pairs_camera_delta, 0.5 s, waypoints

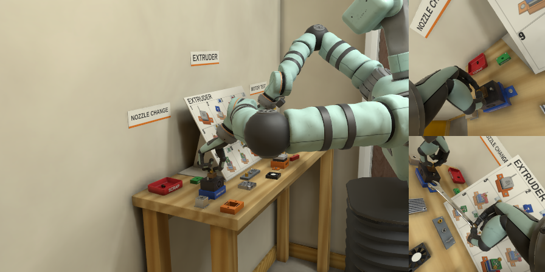R 155 6 1227, 5 98 22, -98 0 19, 0, tips 15 29 91, 15 49 92, 5 29 64. L 21 106 1061, 5 98 21, 97 0 -25, 0, tips 15 -30 90, 16 -48 92, 5 -36 60. Base. Camera 404, -4 -97 -22

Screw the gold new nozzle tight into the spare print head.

R: position x=+0 y=+0 z=+1 thumb thumb_x=+4 thumb_y=+26 thumb_z=-21 index index_x=+6 index_y=-24 index_z=-22 middle middle_x=+0 middle_y=+0 middle_z=+0 | L: position x=+0 y=+2 z=+2 rotation rx=+3.1 ry=+66.5 rz=+14.9 thumb thumb_x=+0 thumb_y=-7 thumb_z=-3 index index_x=+1 index_y=+8 index_z=-4 middle middle_x=+0 middle_y=+0 middle_z=-4 | base forward=+0 left=+0 turn_left=+0.0
